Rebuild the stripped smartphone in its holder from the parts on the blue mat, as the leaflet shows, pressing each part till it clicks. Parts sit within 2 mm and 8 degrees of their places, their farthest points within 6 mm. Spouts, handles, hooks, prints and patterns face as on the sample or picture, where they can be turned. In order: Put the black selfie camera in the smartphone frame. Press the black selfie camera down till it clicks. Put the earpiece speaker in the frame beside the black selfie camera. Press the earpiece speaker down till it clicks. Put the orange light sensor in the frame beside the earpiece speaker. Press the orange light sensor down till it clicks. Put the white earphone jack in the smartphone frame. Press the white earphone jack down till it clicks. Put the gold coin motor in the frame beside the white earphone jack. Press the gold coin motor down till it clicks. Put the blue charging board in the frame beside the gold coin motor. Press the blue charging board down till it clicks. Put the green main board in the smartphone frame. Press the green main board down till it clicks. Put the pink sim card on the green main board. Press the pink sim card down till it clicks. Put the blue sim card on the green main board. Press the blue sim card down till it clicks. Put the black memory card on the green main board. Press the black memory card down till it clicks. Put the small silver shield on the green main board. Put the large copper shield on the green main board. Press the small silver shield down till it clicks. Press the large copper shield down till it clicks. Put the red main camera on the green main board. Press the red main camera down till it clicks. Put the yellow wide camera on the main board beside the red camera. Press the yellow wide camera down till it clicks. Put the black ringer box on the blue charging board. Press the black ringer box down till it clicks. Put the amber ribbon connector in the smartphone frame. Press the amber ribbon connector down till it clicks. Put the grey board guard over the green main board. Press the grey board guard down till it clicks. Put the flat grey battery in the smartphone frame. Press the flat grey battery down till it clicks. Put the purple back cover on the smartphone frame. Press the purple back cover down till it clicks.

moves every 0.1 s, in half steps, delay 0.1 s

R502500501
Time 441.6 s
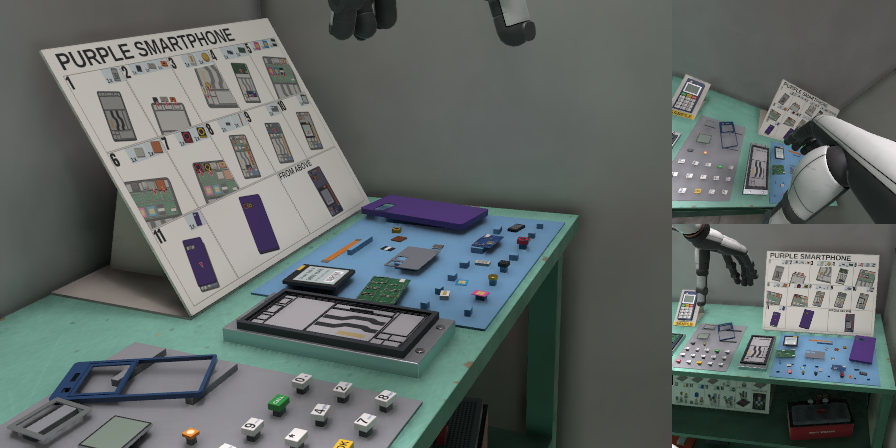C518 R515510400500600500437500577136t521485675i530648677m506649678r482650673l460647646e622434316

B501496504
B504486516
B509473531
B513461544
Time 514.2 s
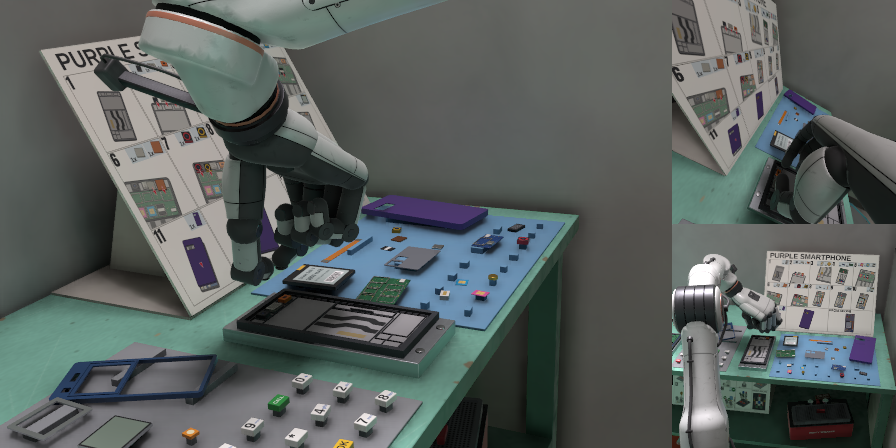C518 R480571436489599506551500586003t525549655i526584657m509563599r486558588l470555581e575494380

R477494453486500491500m500500503r499500503l500500502
R485496467490498496500m500500503r499500503l500500502
R493498481m500500503
R497498491m500500503r500499502
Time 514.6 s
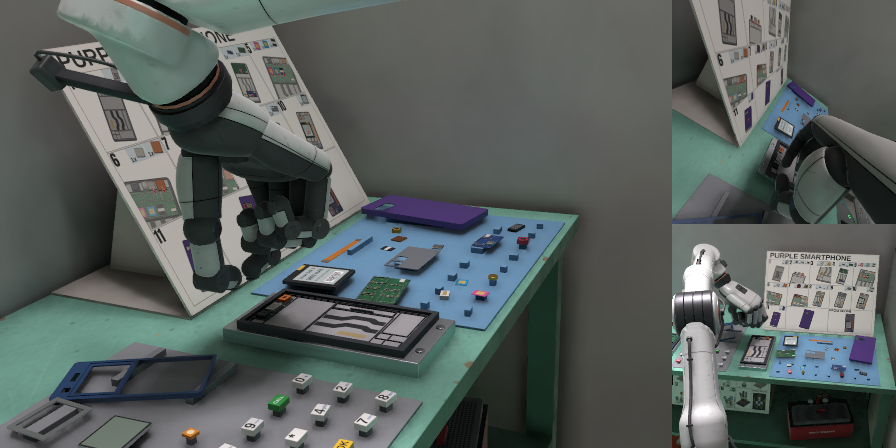C518 R475570424498600496551505586003t525549655i526584657m509562603r486558592l470555584e566501378

hold
hold
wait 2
Rt500495500i499505500
Rt499489500i498511499
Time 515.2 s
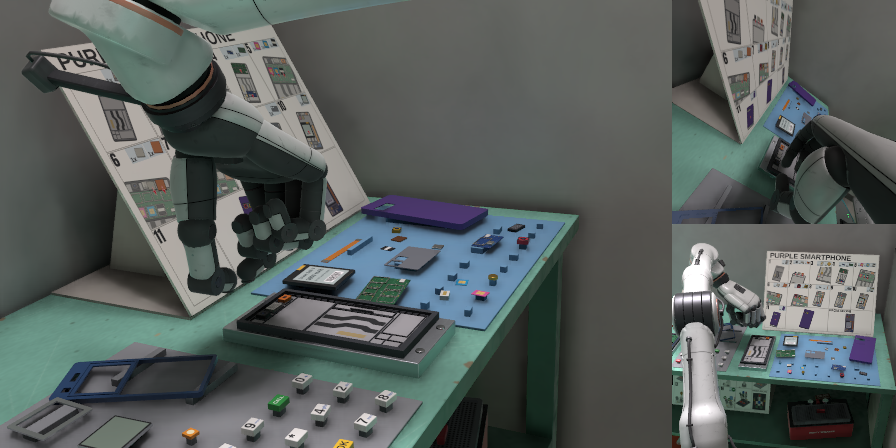C518 R474570423497600496550505586003t525549655i526584657m509562605r486557594l470555585e566501378

Rt499484501i498515499
Rt496483508i497517508
Rt496485515i497517519
Rt498486519i498512519
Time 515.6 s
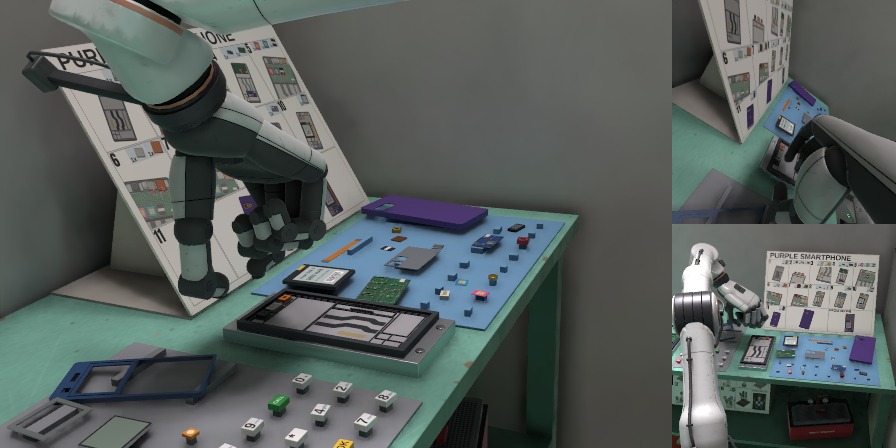C518 R474570423497600496550505586030t522531660i523603662m509562605r486557594l470555585e566501378

Rt503483513i500515511
Rt502482507i500516504
Rt501483501i500519501
Rt500481500i500518500
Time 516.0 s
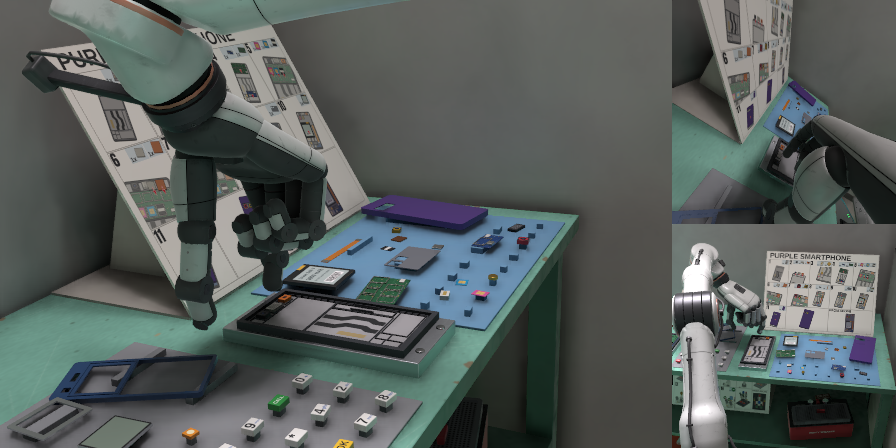C518 R474570423497600496550505586062t523510677i521624678m509562605r486557594l470555585e566501378

R501500501t501483500i500514500
R497504500t499483499i500512500
R493508501i500510498
R493514501t499495499
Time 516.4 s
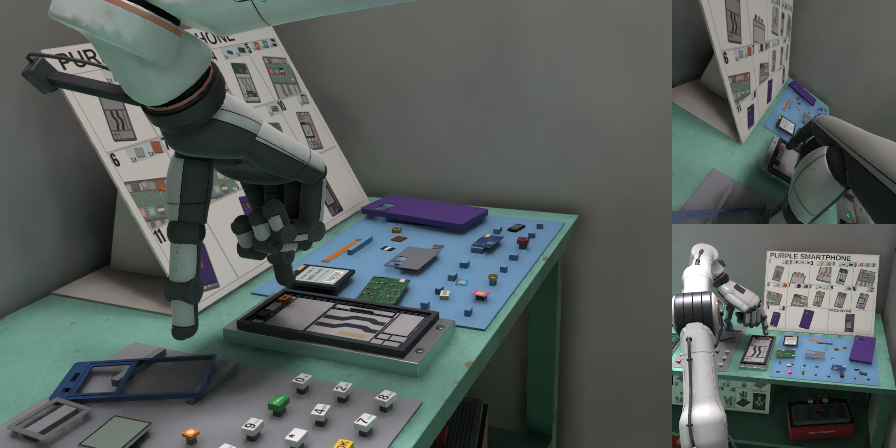C518 R473571423497600495550505586095t522487676i521644678m509562605r486557594l470555585e565502378

R496516501
R499514501t500499500
R501512499
R501510499499500501500
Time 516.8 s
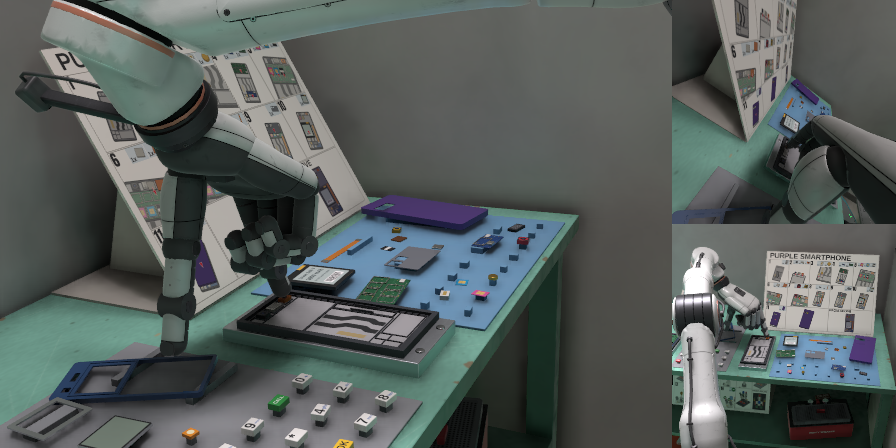C518 R472574423497600496550505586097t522485675i521644677m509562605r486557594l470555585e564503379

R501512499496500501500
R501516501i500504499
R501524499493500501500i501504499
R501532499490500504500i501504499
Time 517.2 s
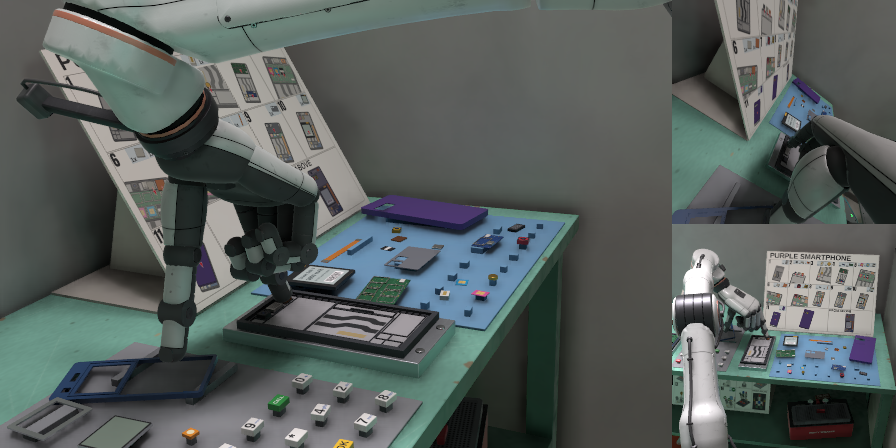C518 R472575423497600496550505586100t522484675i520648676m509562605r486557594l470555585e563504379

R503536500i502501500
R504536502489502503500
R504534502i503499501
R506532503484500504500i504498501
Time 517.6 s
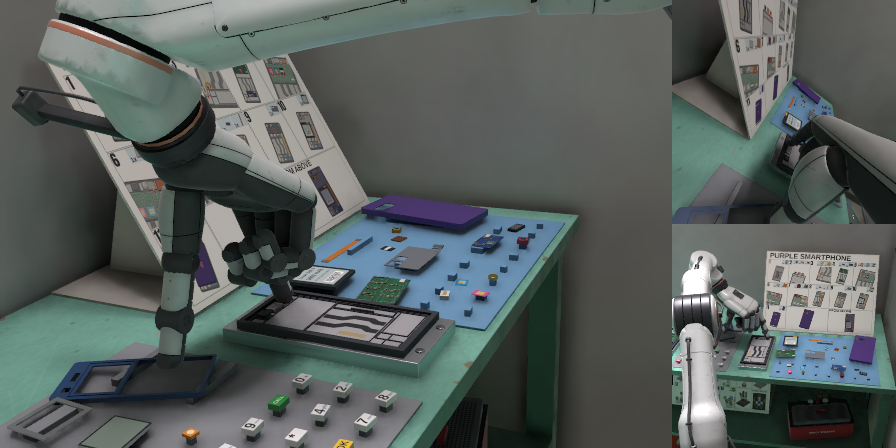C518 R471576423497600497550504586101t522484675i520651675m509562605r486557594l470555585e563504378

Ri504497501
Ri504497502
Ri504497502
Ri504496502
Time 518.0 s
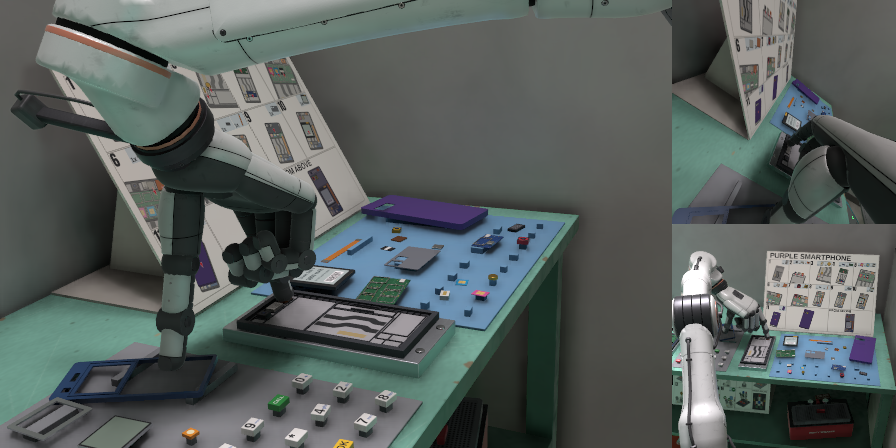C518 R472576423498600498550503586101t521484675i521651675m509562605r486557594l470555585e563504378

hold
R503528503i504496502
R503522503
R503508503
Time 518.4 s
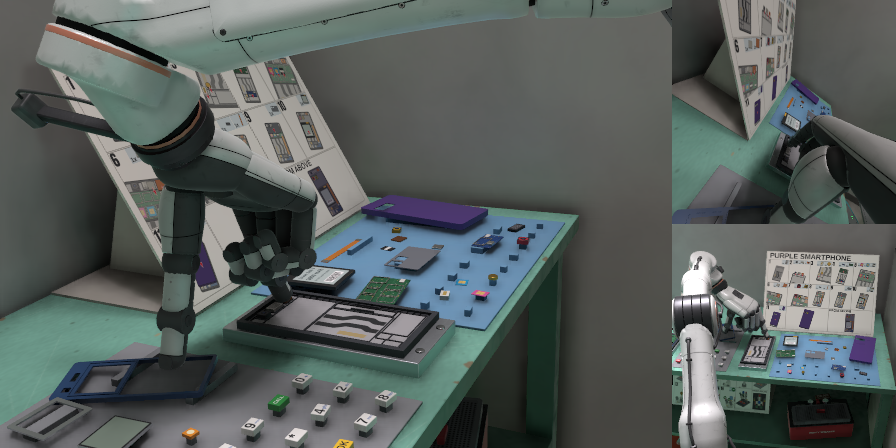C518 R472576423498600498551503586100t521484675i521648676m509562605r486557594l470555585e563504378

R503488503
R517468503486494505500t500503501i500499501
R545450504491486505500t500511503i498492502m500500499r500500499l501501499
R572450503496478504500t500523505i498480504m500499495r500500496l501501496
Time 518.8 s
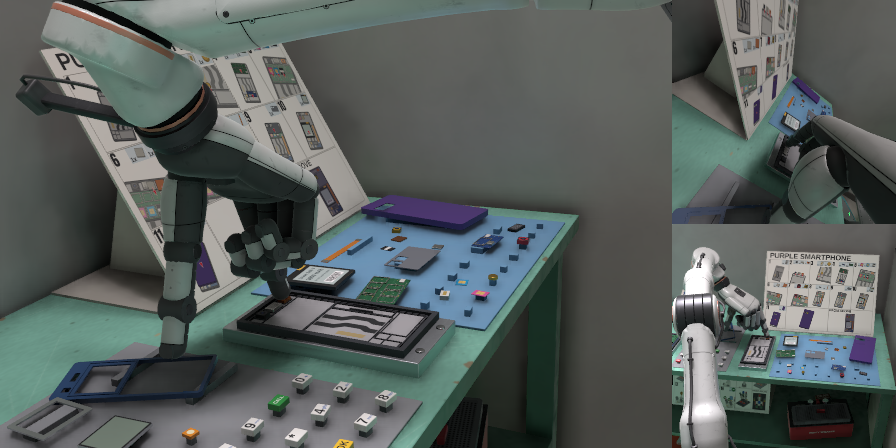C518 R473573423498600493549507587098t521485675i524646677m509562605r486557594l470555585e565502379

R586470503500472503500t500501500i499500500m500500501r500500501l501500500
R593488505501470501500t500493498m500500502r500500501l500500501
R596496505503470500500
R597500506504470499500l500500501
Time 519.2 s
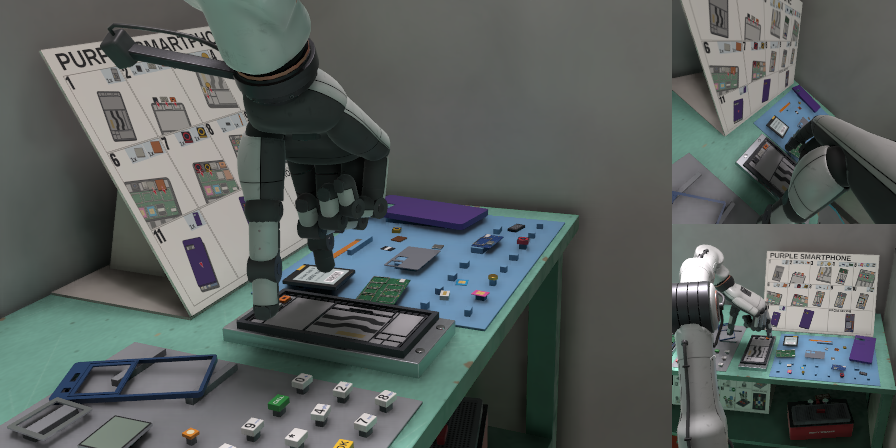C518 R493566424497600492528509596091t521491677i522643678m509562605r486557593l470556584e594483375

R596504508504470499500
R597506509504470496500
R597508509504470496500
R583514509504474499500
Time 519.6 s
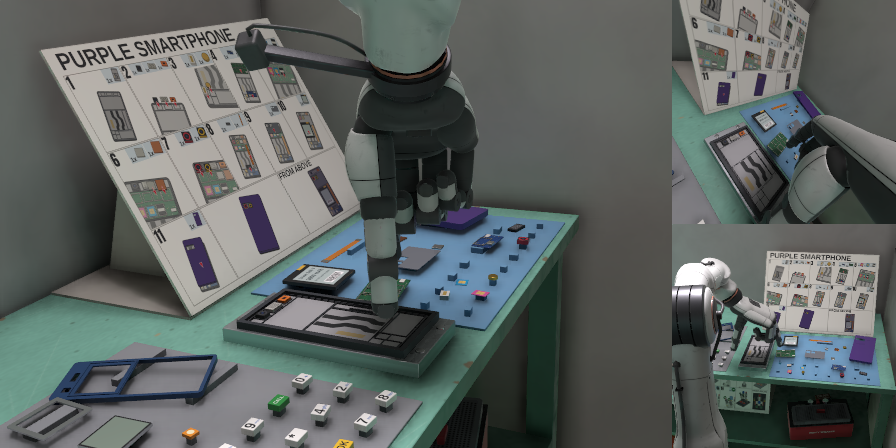C518 R514567425499600495504505600094t521488676i522645677m509562605r486557594l470555585e619477371

R566520509503480497500
R545522507503488497500
R523520503
R507512502500500500500
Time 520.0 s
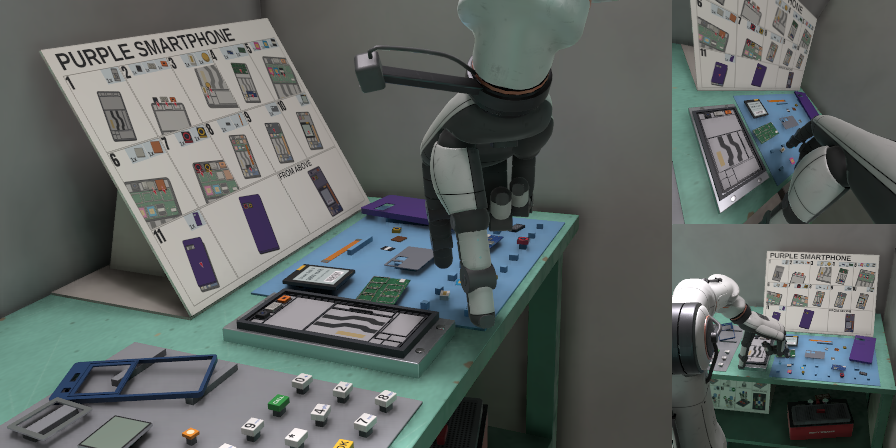C518 R526571427500600496491504600094t521488676i522645677m509562605r486557594l470555585e629477368

hold
hold
hold
hold
hold
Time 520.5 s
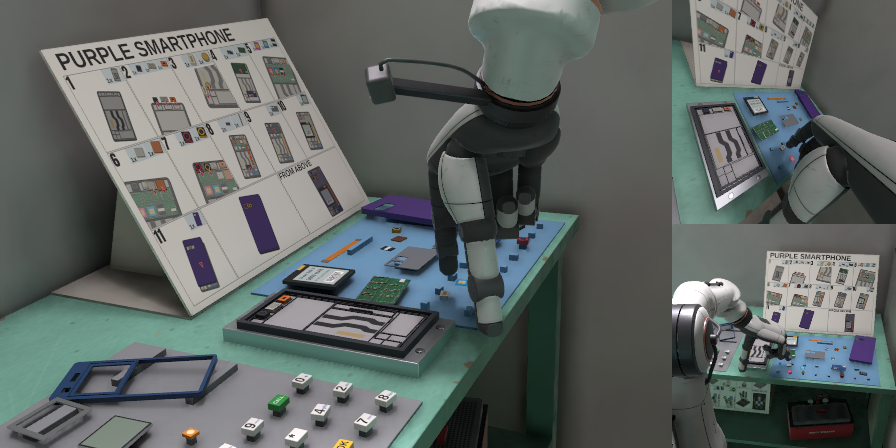C518 R527573427500600497491504600094t521488676i522645677m509562605r486557594l470555585e629477368

R494512500t500497499i500503499
R490524498t500496499
R493526498i500503499
R499518501
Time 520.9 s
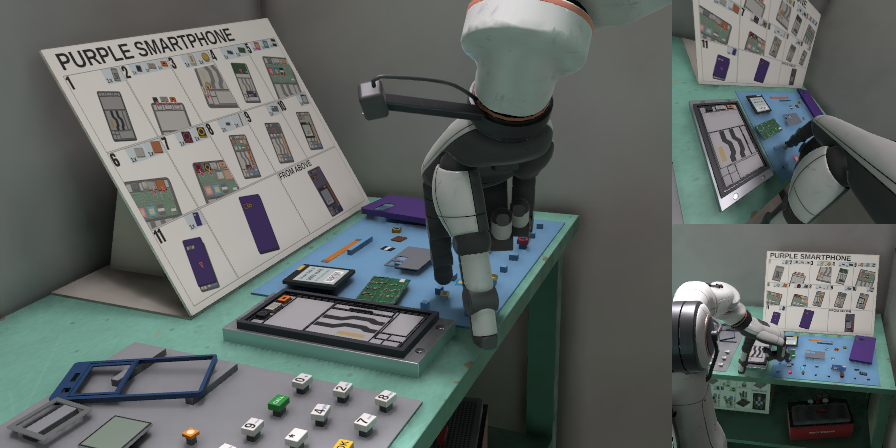C518 R525577427501600496491504600099t521484675i522648676m509562605r486557594l470555585e626477369

R501514501
R501510501
hold
hold
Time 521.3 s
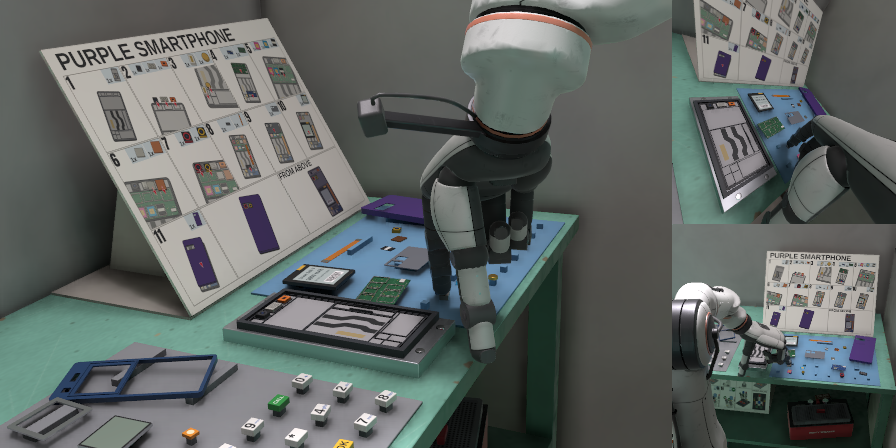C518 R525579427500600497491503600100t521484675i522648676m509562605r486557594l470555585e626477369

hold
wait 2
R507502496
R513502490
R514500489
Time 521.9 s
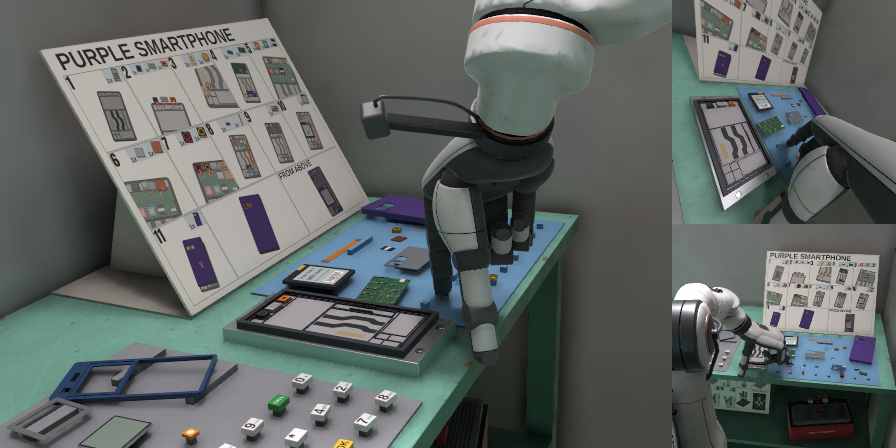C518 R526579426500600497491503600100t521484675i522649676m509562605r486557594l470555585e627477369

R510498490
R506496494
R503492497
R500482500
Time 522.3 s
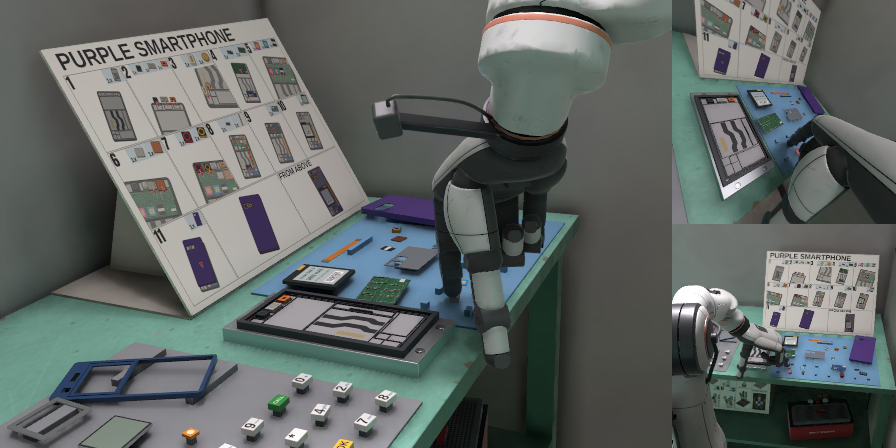C518 R528578425500600497491503600100t521484675i522649676m509562605r486557594l470555585e629477368

R500474500
R501478501
R501484501
hold
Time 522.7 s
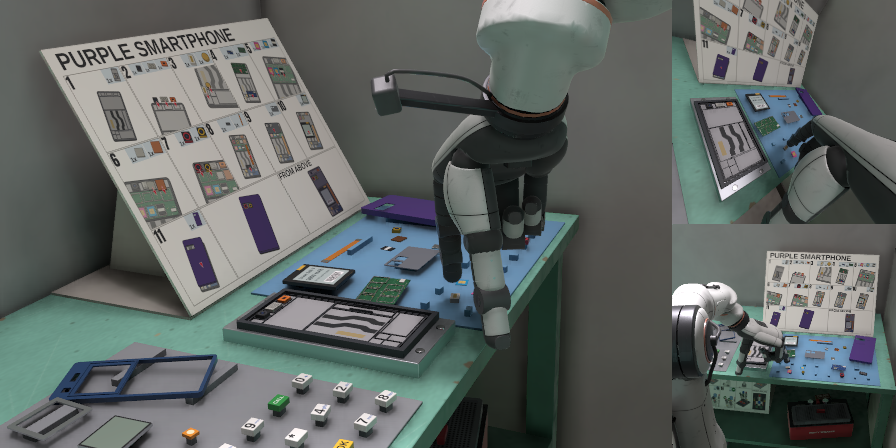C518 R528574425500600497491503600100t521484675i522649676m509562605r486557594l470555585e630477368

hold
hold
Rt500504501i500496501
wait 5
R501498504500502500500t500507500i500491501
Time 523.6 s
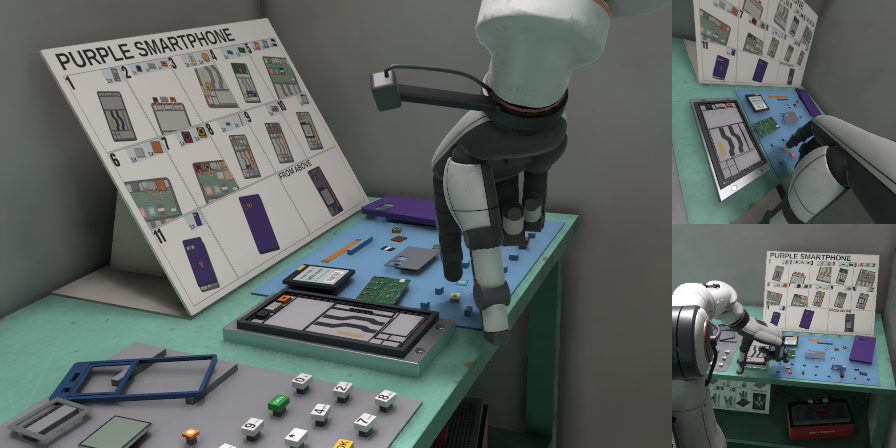C518 R528574425500600496491504600094t521488676i522645677m509562605r486557594l470555585e630477368

R503496509501504501500t500513500i499485501
R504496510501504501500t500513500i500486500
R503498511501504501500t500512500i500488500
R501498513501506501500t500513500i500488500
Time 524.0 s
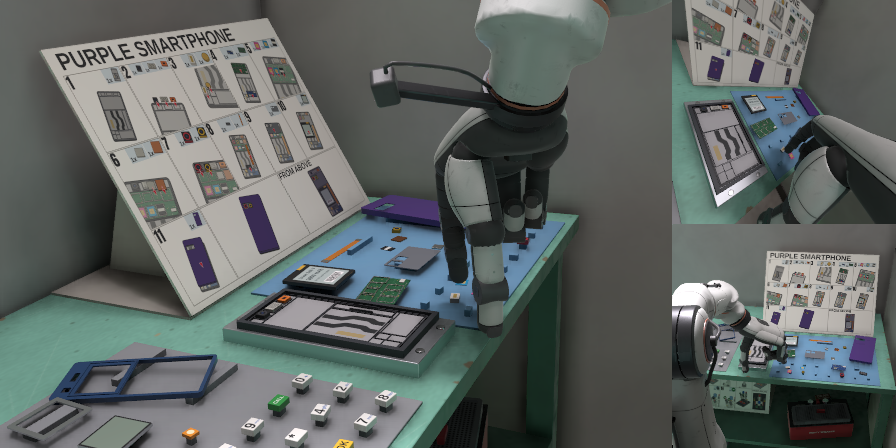C518 R528573427499600497494503600071t522503676i522628678m509562605r486557594l470555585e630477368

R503498511503508503500t500514500i500487500
R503498511503508503500t500512500i500488497
R503500511503508503500t500510498i500488489
R501500513503508503500t500509492i501488481
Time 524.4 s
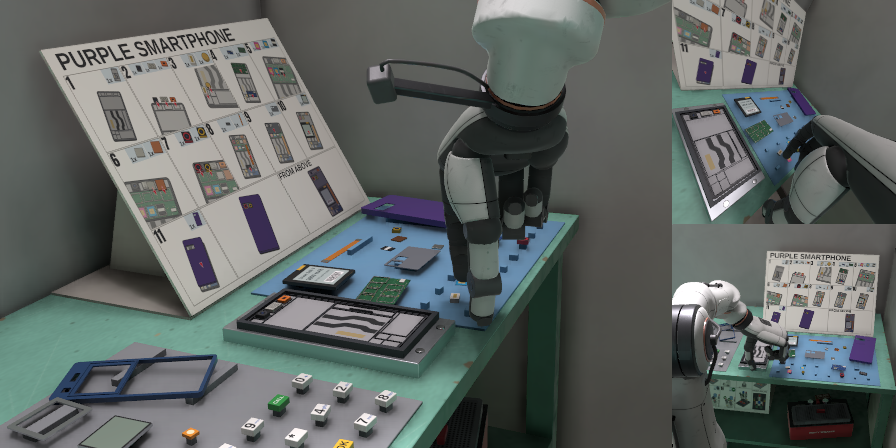C518 R528573429497600499499501600049t522517676i522613676m509562605r486557594l470555585e629477368

R504500513501508504500t500510485i502489482
R503498511501506504500t500507486i502490490
R503498511503506503500t500503492i502489497
R503500511503508503500t501506492i501489500
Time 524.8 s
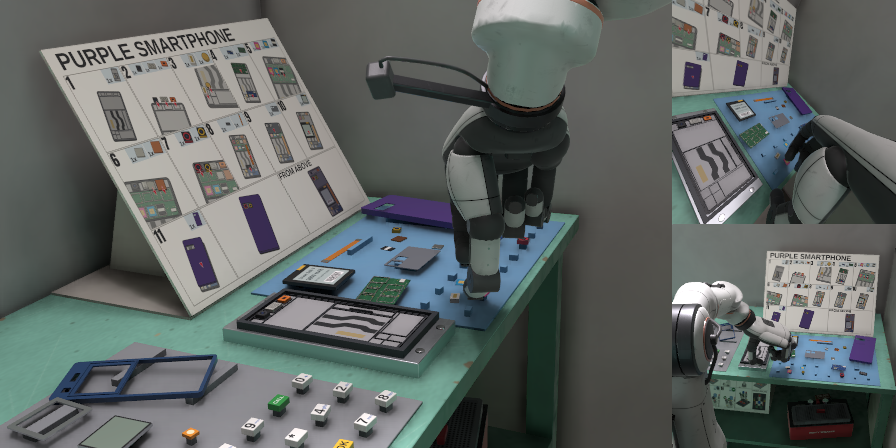C518 R528573432494600500505500600030t522529662i524598657m509562605r486557594l470555585e629477368

R503500511501508501500t502511494i500495500
R503500511501508501500t502511495i500495500
R501498513501508504500t502508498
R501498513501508504500
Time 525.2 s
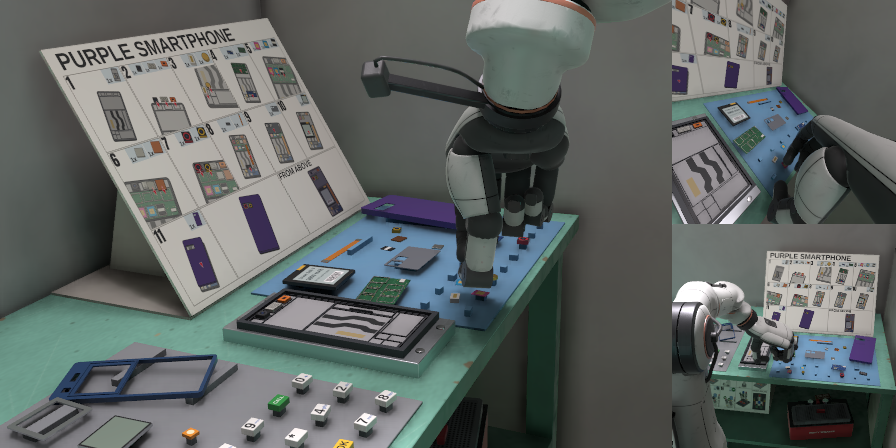C518 R528573434493600502511499599015t524539655i525589657m509562605r486557594l470555585e627477369

R503500511503508503500
R503500511503508503500t500502500
R503500511501506504500
R503500511501506504500t500502500
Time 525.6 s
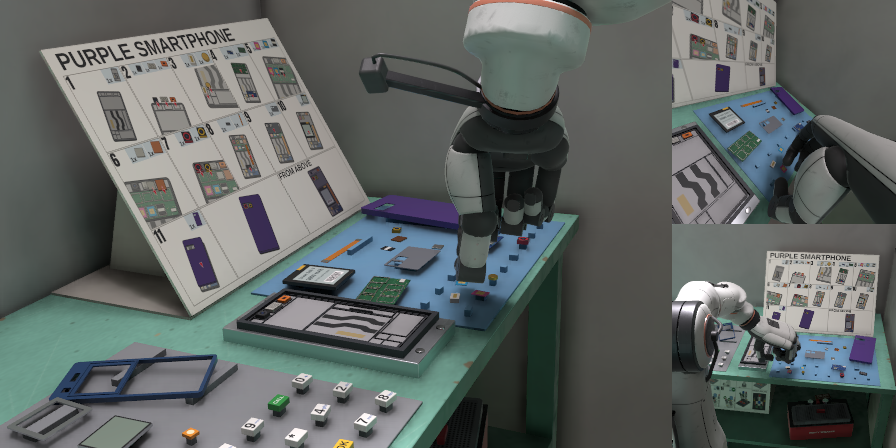C518 R528573438489599504517498598010t525543655i525588657m509562605r486557594l470555585e627477369

R503502511501508501500t500499500
R503502511501508501500t500503499i501495498m500500499r500500499l500500499
R503502511501508504500t500502500i500499500m499500500r500500501l501500500
R503502511501508504500t500504499i501497499r500500499l501500499
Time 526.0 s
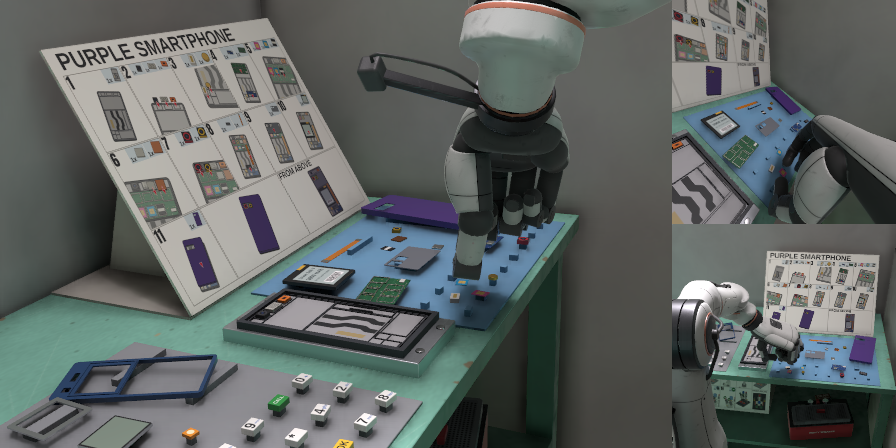C518 R529573440488599505522498597008t525544654i525585656m509562605r486557593l469555584e625477369

R503504511501508504500t500501501i500502501m500500501r500500501l501500500
R501504510501508504500
R501504510501506504500
R501504510503506503500
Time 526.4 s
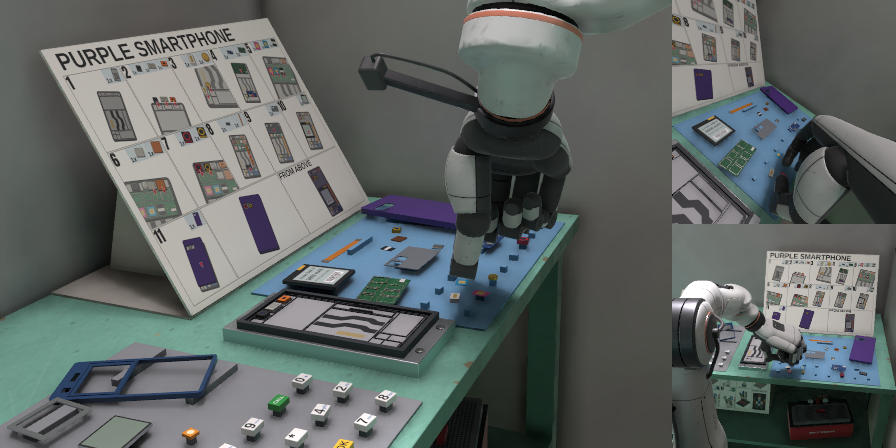C518 R529574443485599507529498596007t525546655i526587657m509562606r486557594l470555584e624477370

R503506509501506501500
R503508506500506503500
R503510506500506503500
R501510504
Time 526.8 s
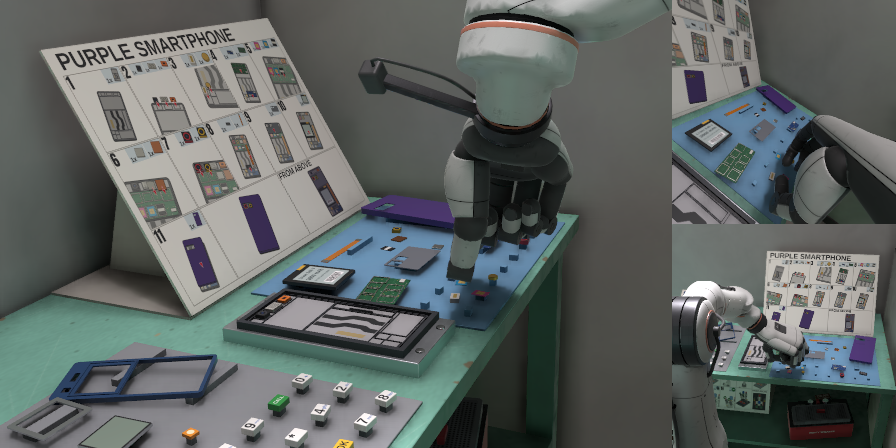C518 R529576444483598508533498594007t525546655i526587657m509562606r486557594l470555584e623477370

R501508501
R501504501
hold
hold
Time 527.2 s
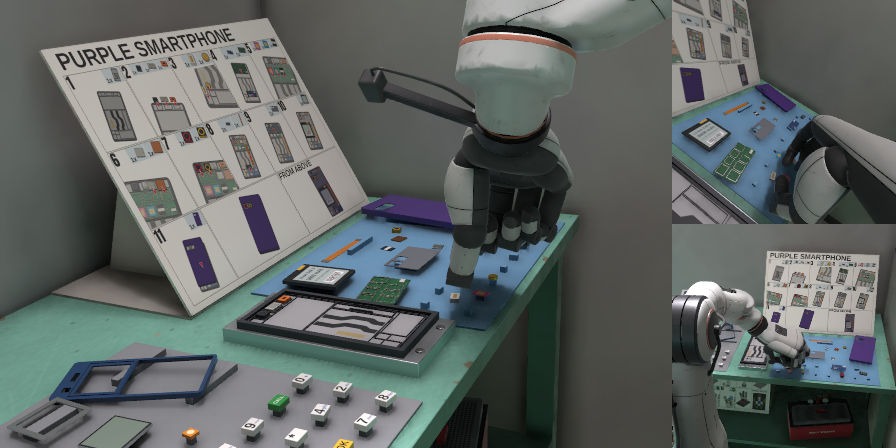C518 R529578445483598508534498594007t525546655i526587657m509562606r486557594l470555584e622477371

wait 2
R496508501
R489516503
R487524504
R491526503
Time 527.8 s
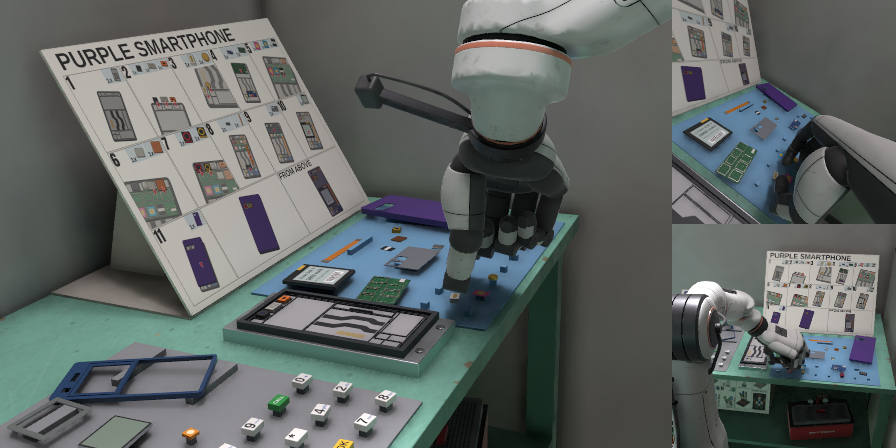C518 R527580445483598508533498594007t525546655i526587657m509562606r486557594l470555584e619477372

R497522503
R500516500
R501512499
R501510499
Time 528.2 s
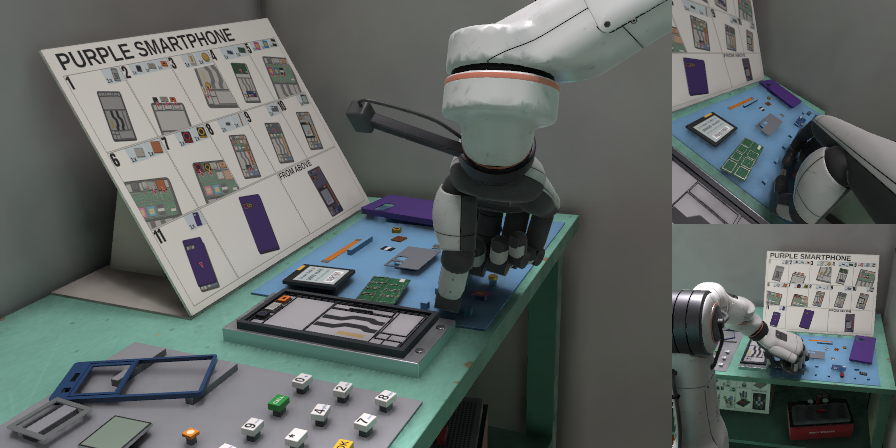C518 R526585445483598508534498594007t525546655i526587657m509562606r486557594l470555584e616477373

hold
R501504501
Ri499500500
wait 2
R501500501
R501498501t499502501i500497500
R501496501t500504500i501495500
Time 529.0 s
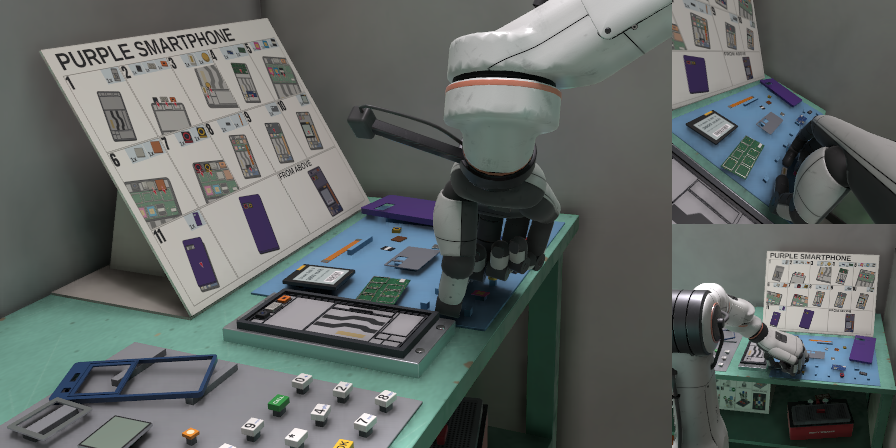C518 R526585445483598508533498594007t525546654i525587657m509562606r486557594l470555584e616478373

Rt500505500i501495500
Rt500504500i501495500
Rt500503500i500495500
Rt500503500i500495500
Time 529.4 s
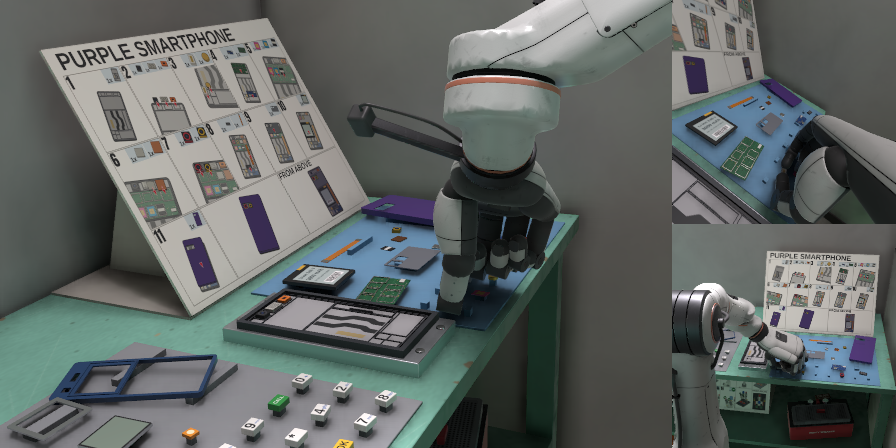C518 R526585445483598508534498594000t525551655i526582657m509562605r486557594l470555584e616477373

Rt500500498i500498498m500500499r500500499
Rt501501498i501497497m500500496r500500496l500501497
Rm500499495l500500496
Rt500504499i500496499m500500495r500500496l501500496
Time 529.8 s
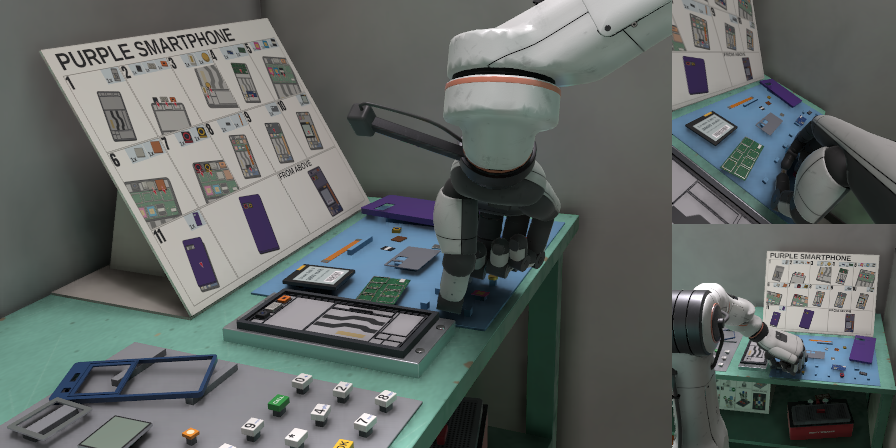C518 R526585445483598508534498594000t524550655i526580657m509562604r486557593l470556584e616477373

Rm500500495r500500496l501501496
hold
Rm500501497r500501497l500501498
hold
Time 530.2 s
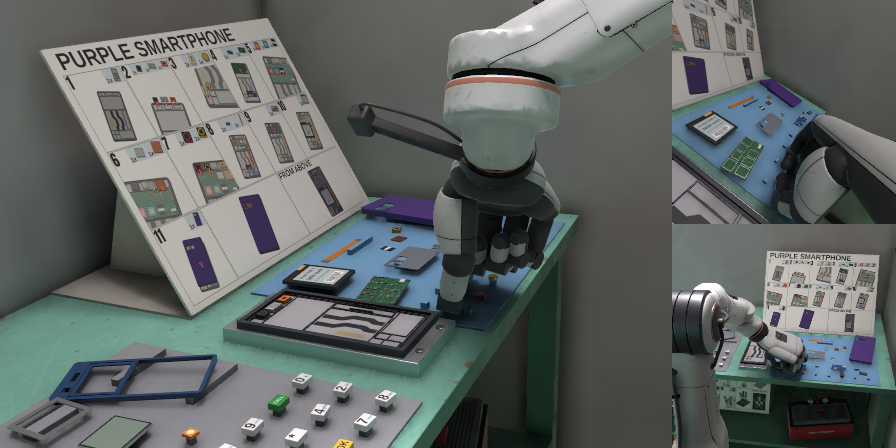C518 R526585445483598508534498594000t524550655i526580657m509562597r486557587l470557578e616477373

R501498499r500502498l500500499
R501494499
R501488501
R500482500
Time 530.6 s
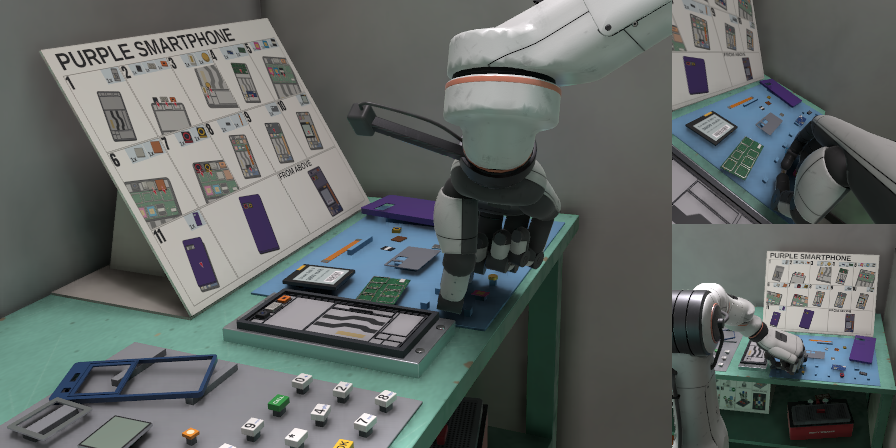C518 R526585445483598508534498594000t524550655i526580657m509563596r486558585l470557577e617477373

R499470496500494500500
R495460491500484500500
R492462486500476500500
R489472480500470500500
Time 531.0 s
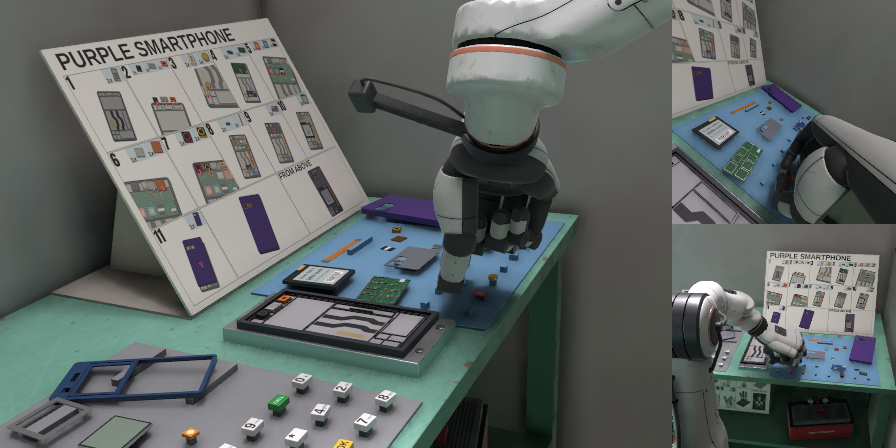C518 R525577444483598507526498597000t524550655i526580657m509563596r486559585l470557577e622477370

R488482479500466500500
R486486477499466501500
R486488477500466503500
R486492474500466503500
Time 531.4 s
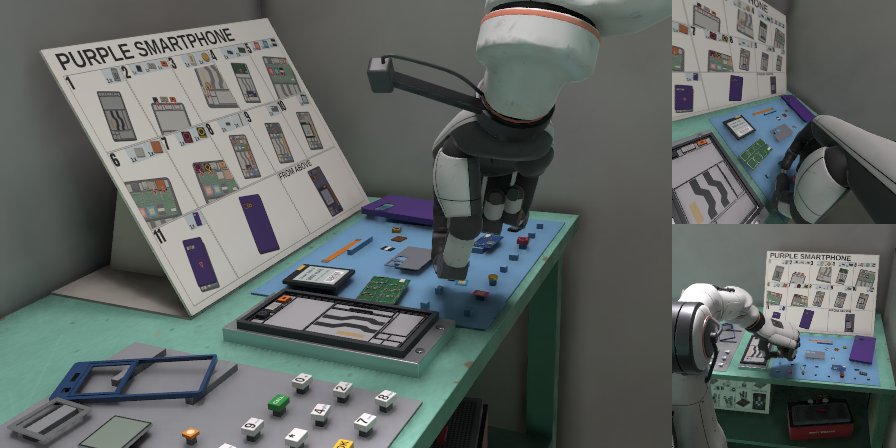C518 R522574439482598503504498600000t524550655i526580657m509563596r486559585l470557577e628477368

R486494474500466500500
R485496476500466500500
R484496474499464501500
R486498474497466503500
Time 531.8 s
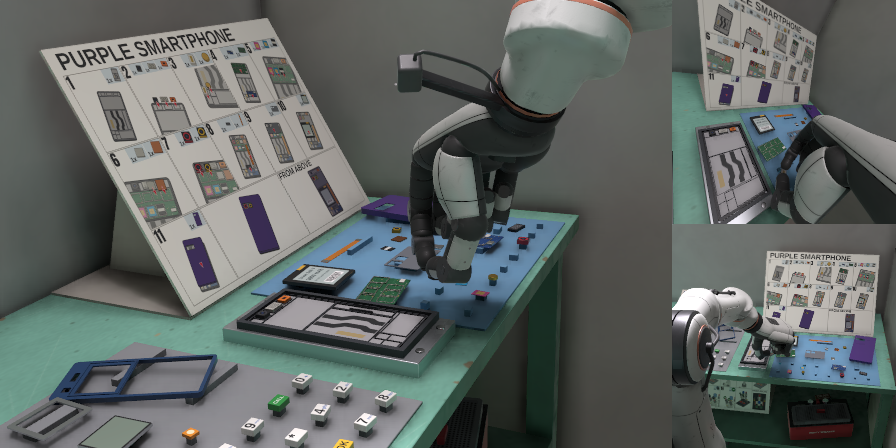C518 R518573433482598498474497597000t524550655i526580657m509563596r486559585l470557577e634477366

R485500473499466501500
R484500474499466501500
R484498474499466501500
R485500476499466501500
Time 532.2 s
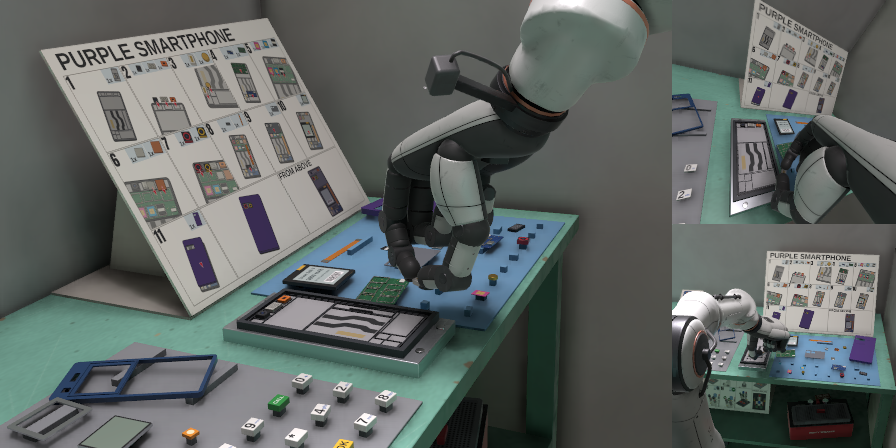C518 R515573426483598493450498586000t524550655i526580657m509563596r486559585l470557577e636477365

R486502474499466501500
R484504474499466501500
R484504474499466501500
R484506474497466500500
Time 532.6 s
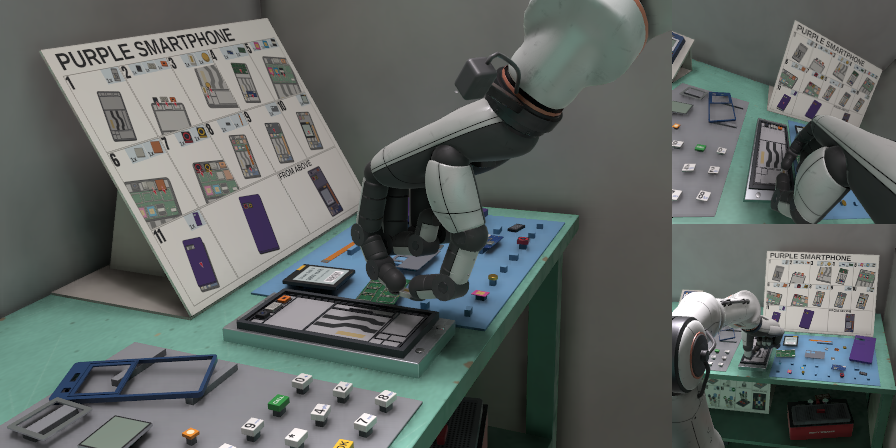C518 R511573420486598489429497570000t524550655i526580657m509563596r486559585l470557577e634477365

R484510474497468500500
R484516474497472503500
R489518483497482503500
R496516490499492501500
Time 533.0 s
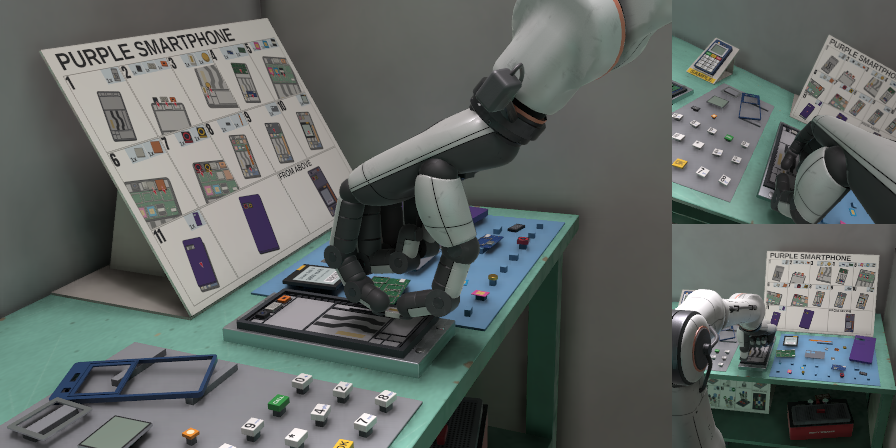C518 R508575415489598486416498554000t524550655i526580657m509563596r486559585l470557577e632477366

hold
hold
hold
hold
